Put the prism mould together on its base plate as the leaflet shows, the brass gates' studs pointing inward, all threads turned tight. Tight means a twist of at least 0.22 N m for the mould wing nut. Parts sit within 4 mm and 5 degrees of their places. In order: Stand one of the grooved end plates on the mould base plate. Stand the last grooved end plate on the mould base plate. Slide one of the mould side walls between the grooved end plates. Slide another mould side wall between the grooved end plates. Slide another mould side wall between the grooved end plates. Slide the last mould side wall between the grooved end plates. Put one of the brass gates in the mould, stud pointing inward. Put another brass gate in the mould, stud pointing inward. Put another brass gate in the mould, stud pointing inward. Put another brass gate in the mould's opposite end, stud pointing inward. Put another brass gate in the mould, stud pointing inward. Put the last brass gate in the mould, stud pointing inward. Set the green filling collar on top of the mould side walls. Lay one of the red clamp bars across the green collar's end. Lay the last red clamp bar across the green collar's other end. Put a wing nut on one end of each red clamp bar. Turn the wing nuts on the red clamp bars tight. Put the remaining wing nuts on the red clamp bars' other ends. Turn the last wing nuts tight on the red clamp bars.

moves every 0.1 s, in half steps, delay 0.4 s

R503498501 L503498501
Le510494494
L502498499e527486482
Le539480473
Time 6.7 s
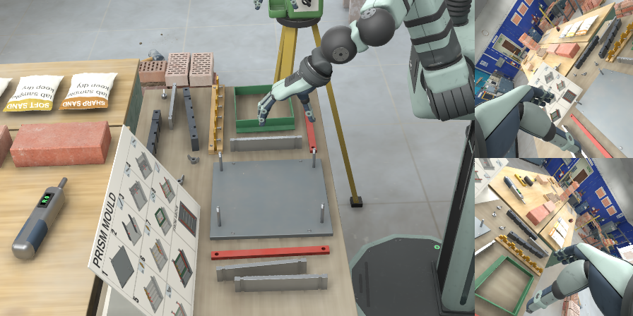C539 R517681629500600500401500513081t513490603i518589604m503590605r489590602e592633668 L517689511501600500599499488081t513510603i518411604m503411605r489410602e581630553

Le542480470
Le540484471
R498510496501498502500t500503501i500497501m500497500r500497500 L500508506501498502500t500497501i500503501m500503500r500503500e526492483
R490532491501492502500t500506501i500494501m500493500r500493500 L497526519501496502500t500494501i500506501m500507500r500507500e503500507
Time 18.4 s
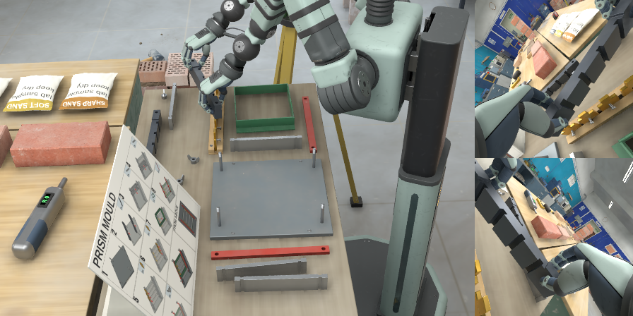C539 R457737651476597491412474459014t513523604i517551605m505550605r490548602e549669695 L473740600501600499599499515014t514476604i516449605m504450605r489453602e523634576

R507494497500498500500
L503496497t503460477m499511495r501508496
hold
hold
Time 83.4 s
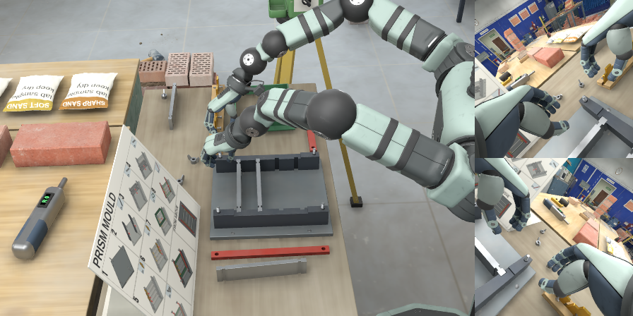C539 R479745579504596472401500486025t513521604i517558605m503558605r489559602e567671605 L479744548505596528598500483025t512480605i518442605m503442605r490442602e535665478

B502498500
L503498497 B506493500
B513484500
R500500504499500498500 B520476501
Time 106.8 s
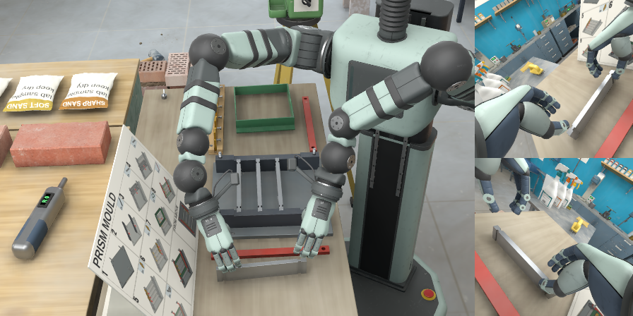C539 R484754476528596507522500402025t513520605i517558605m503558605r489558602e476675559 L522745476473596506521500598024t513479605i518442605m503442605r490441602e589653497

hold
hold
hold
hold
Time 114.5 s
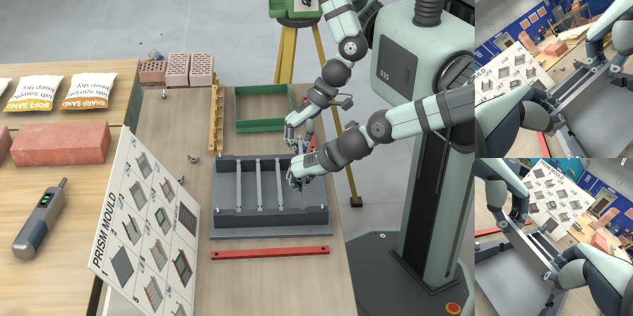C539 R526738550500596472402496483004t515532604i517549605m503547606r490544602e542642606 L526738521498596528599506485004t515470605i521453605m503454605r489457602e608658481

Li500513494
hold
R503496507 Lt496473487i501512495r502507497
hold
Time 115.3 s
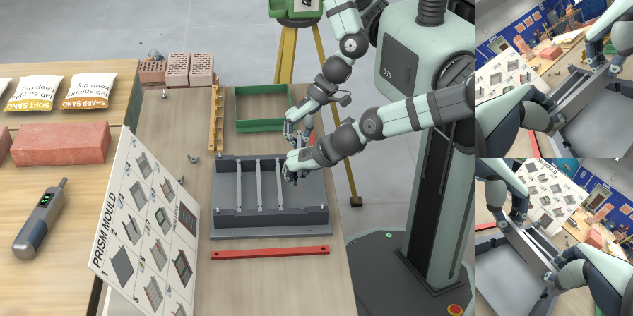C539 R526738554499596472401496487004t514532604i517549605m503547606r490544602e544642610 L525738524500596528598506481004t515470605i517452605m503453605r489457602e606658482

R499526503501494502500 L507526501501494502500
R498538501501492502500 L508540499501490502500
R496540502501490502500 L507544497501488502500
R497534503500492500500 L507534501t494473487m500506498r501507497
R500524504 L505522502500496500500
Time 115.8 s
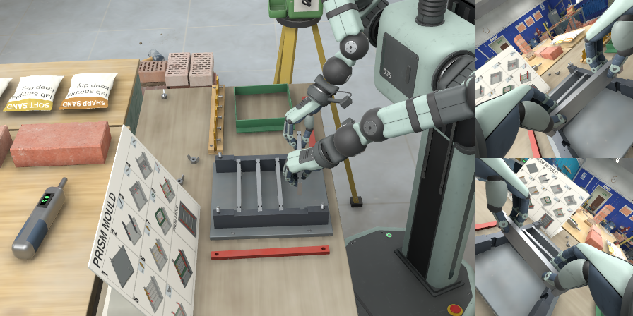C539 R526739554499596472401495486004t514532604i517549605m503547606r490544602e544642609 L525739525499596528598506482004t514470605i517452605m504453605r490456602e606659482

R500510506 L503508503
R500500506500500500500
hold
hold
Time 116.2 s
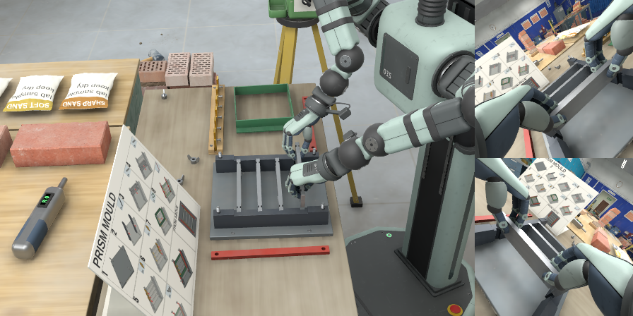C539 R525748554500596473402494480004t513532604i517550605m503547606r490544602e541647604 L526748524496596529599508488004t514469605i517452605m503453605r490456602e604663480

R502496504 L501494502499500503500
R503496503499502503500 L503492501497500503500
R502498506 L501494502
R500500506498500501500 L502498504
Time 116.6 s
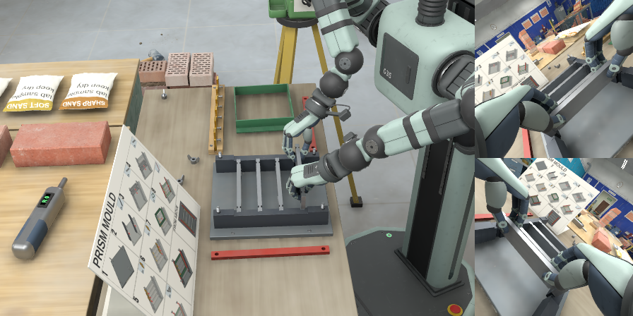C539 R525749554499596473402494479004t513532604i517549605m503547606r490544602e541648604 L527749524496595529599508489004t513469605i517452605m503453605r490456603e604664479

R500502506 L503500503
R504502505 L505500502
R505500502 L506500500t495474487m501507496r501508496
R504498500 L505500496
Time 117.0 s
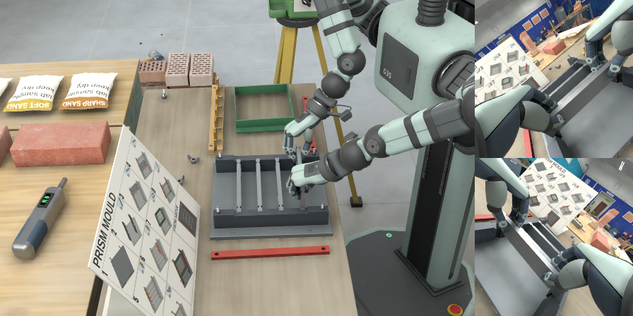C539 R525749554498596472402492480004t513532604i517550605m503547606r490544602e542648602 L527748524494596528599509488004t513469605i517452605m503453605r490456603e604664479

R498500501 L498498496
R494500502 L494500500
R496502506
R501502508t493524488 L502502504
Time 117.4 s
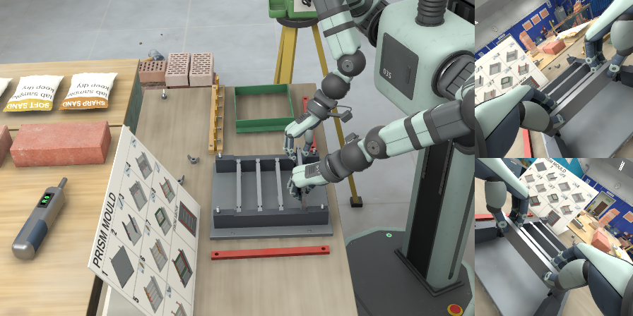C539 R526749554498596472402492480004t513532604i517549605m503547606r490544602e542649602 L527749524494596528599509488004t513469605i517452605m504453605r489456602e604664479

hold
R504500505
hold
hold
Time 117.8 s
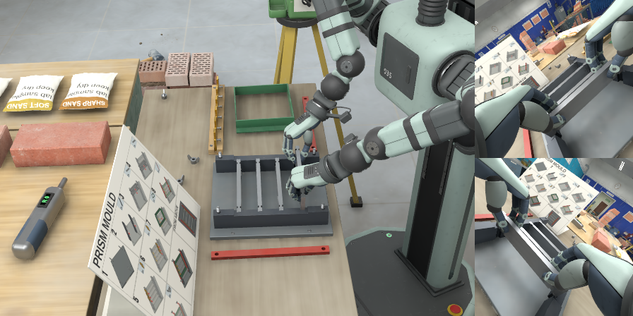C539 R525750554498596472402492480004t513532604i517550605m503547606r490544602e541649602 L527749524494596528599509488004t512470605i516452605m504453605r489456602e604665479

R504498505 L505502502
R507498506 L507502501
R505498507
L503502503
R502498506
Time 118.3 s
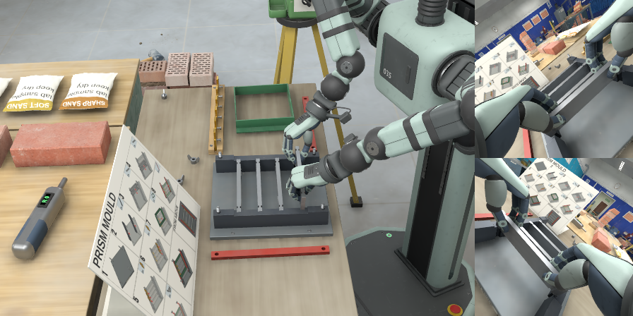C539 R525750554498596472402492480004t513532604i517550605m503547606r490544602e541649601 L527750524494596528599509488004t512470605i517452605m504453605r489457602e604665479

R502498504 L503502501
R503498501 L502502499
L504502498
R505500502
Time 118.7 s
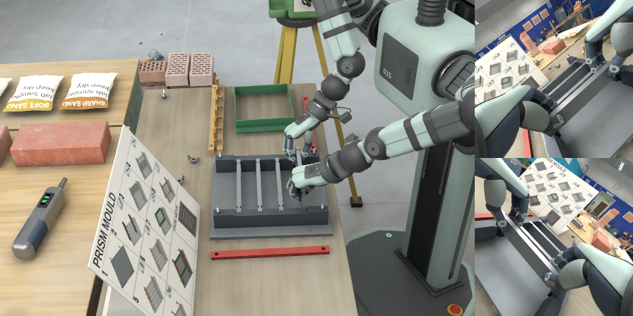C539 R525750554498596472402492480004t512532604i517550605m503547606r490545602e542649601 L527750524494596528599510488004t512470605i517452605m504453605r489457602e604665479

R503500503
hold
hold
R503498501 L502502499
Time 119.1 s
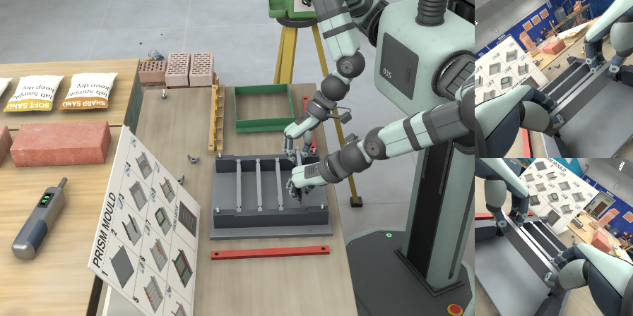C539 R525750554498596472402492480004t512532604i517550605m503547606r490545602e542649601 L527750524494596528599510488004t512470605i517452605m504453605r489457602e604665479

Rt495523488 L501502497
R504498500 L503502497
R507498501 L506504498
R505500502
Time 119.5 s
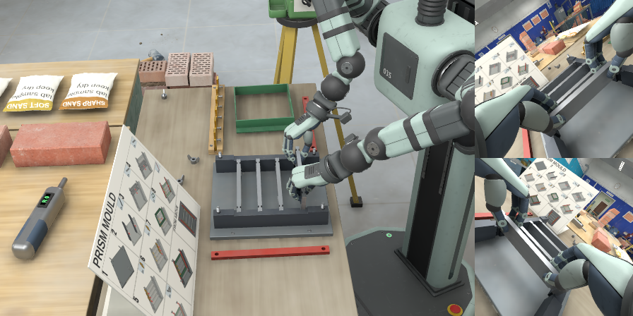C539 R525751554498596472402492480004t512532604i517550605m503547606r490545602e542650601 L527750524494596528599510488004t512470605i517452605m504453605r489457602e604665479

R504500505 L504504500
L501504502
R502498504 L500504500
L502504499
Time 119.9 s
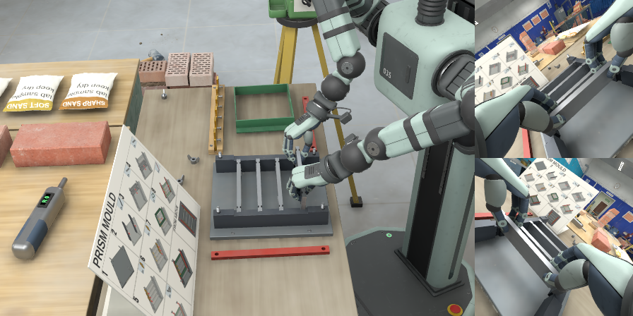C539 R525751554498596472402492480004t512532604i517550605m503547606r490545602e542650601 L527750524494596528599510488004t512470605i517452605m504453605r489457602e604665479

R503500503 L504504498
R504500500 Lt494473487i500512495m500506497
Rt496523489r500495497
hold
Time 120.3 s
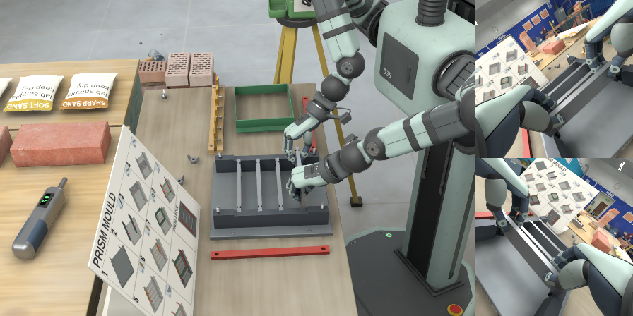C539 R525751554498596472402492480004t512532604i517550605m503547606r490545602e541650601 L527750525494596528599510488004t512470605i517452605m504453605r489457602e604665479

hold
R503506501503500497500 L503516497503500497500
R502516499506500493500 L502528495504500494500
R504528498 L502542495
R504536500r501497499 L503540497
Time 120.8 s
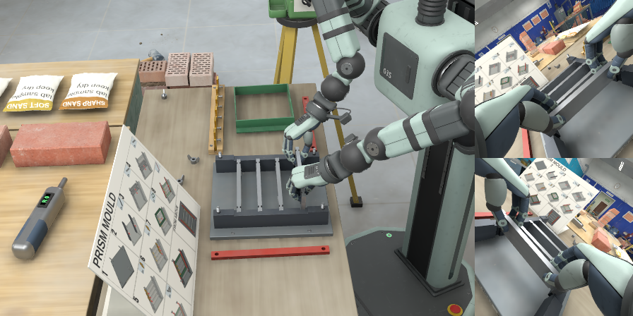C539 R525751554498596472402492480004t512532604i517550605m503547606r489545601e541650601 L527750525494596528599510488004t512470605i517452605m504453605r489457602e604665479

R505530502 L506532498
R505520502 L506522498
R505510502 L506514498499498498500
Lt497474487i500514494
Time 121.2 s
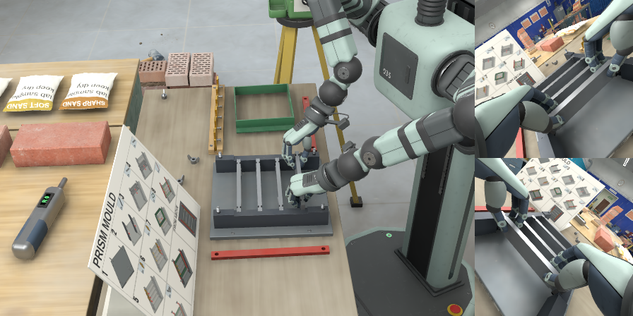C539 R525756554500597475402495480005t512532604i517550605m503547606r489544601e540652600 L526756524497595530599507488005t510469605i517452605m504453605r489456602e601668478

hold
hold
R504502500t498512496i500492498m501495498r501498499 L506508498t498486495i500507498m500504499r501504498
Rt500499500i500499500m500499500r500499500 Lt499500500i501500500m500501500r500501500
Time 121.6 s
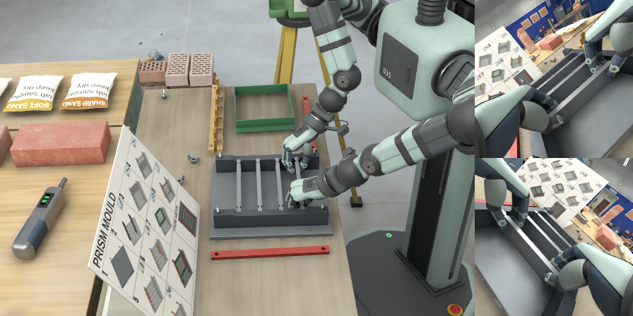C539 R525759554500597475402495480004t512532604i517550605m503547606r489545602e539656596 L526759524496595530599508488005t510469604i517452605m504453605r489456602e599670478

Ri500501500m500501500r500501500 Lt500501500i500499500m500499500r500499500
hold
Rt499500499i500501499m500501499r500501500 L506508498t500500499i499499500m500499500r500499500
Rt499499500r500502500 Lt500501500m500499500r500498500
R504500500499500498500t499495500i500504500m500504500r500505500 Lt500505500i500495500m500495500r500494500
Rt500496500i500504500m500504500r500505499 Lt501505500m500495500r500493500
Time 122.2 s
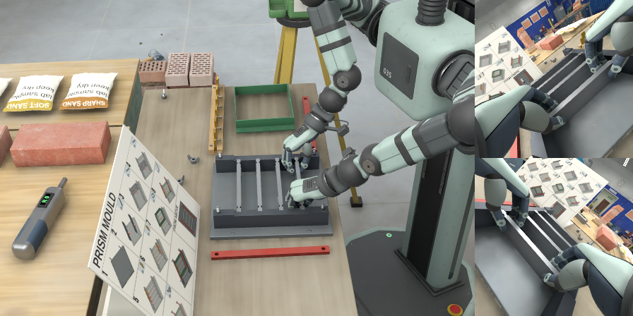C539 R525760554500597475402495480008t513530604i517552605m503549606r489546602e539656596 L526759524496595530599508488008t511471605i517450605m504451605r490455602e599670478

Rm500504500r500503500 Lt501503500i501497500r500492499
Ri500501500m500501500 Lm499499500r499491499
R498488501t500496500i500503500m500504499r500505501 L502492499t501502500i501498500m499498500r499489499
R499472503i501502500m500503499r500505500 L500472500m499498500r499490500
R502460504i501501500 L500458500t501502500m500498500r499493500
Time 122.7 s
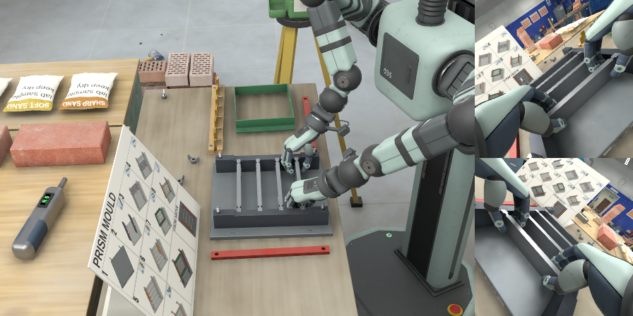C539 R526760554501597475402496480016t512527604i517556605m503553606r489551601e539656596 L527760524496595530599507488017t511475605i516445605m504446605r490450602e599671478

R502458504i501499500r501502500 L503456503r499497501
R502468504i500498500 L503466503r500503501
L502484504r500506501
R501496502m501499500
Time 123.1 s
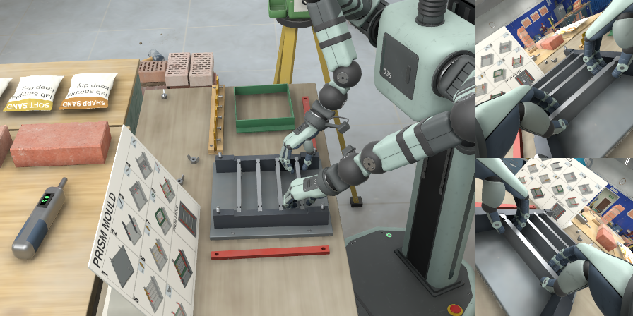C539 R525756554501597474402496480022t512523604i517559605m503557605r489555602e539654598 L527757524497595530599507489021t512477605i517444605m503444605r490439601e600669478

R500500500
hold
hold
hold
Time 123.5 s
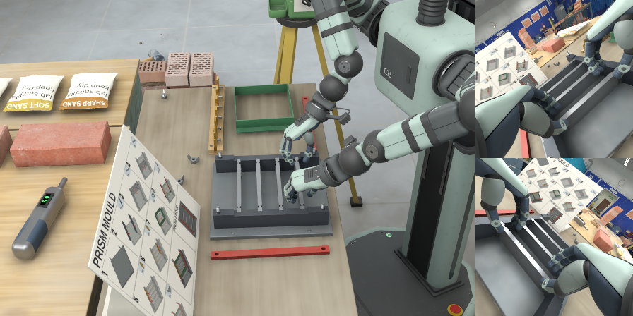C539 R525751554501597475402496480022t512523604i518557605m503557605r490557602e541649602 L527751524497595530599507489022t513478605i517443605m503444605r489441602e603665479

R502498506 L501498508
R501498508e491504506 L501498508
hold
L502498504
hold
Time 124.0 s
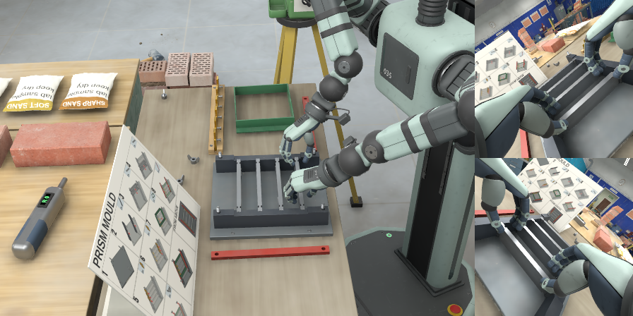C539 R525751554501597475402496480022t512523604i517557605m504556605r490557602e541650602 L527751524497595530599507489022t513478605i517443605m503444605r489443602e603665479

hold
Rt501499501i500501501
Rt500493502i499508502m500494496r500497499
Rt501482502i498520502m500483482r501485489
